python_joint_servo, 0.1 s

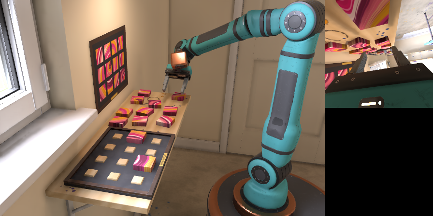R joints 47 -6 122 46 95 -127, 460 -192 908, 26 76 -59, -95 32 0, 72. Camera 495 991 1372, 1 -91 -42, -100 -1 0
arm.servo_j([0.815, -0.107, 2.121, 0.798, 1.660, -2.215])
arm.gripper.move(0.072)

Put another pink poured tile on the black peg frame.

arm.servo_j([0.922, -0.055, 2.096, 0.738, 1.693, -2.294])
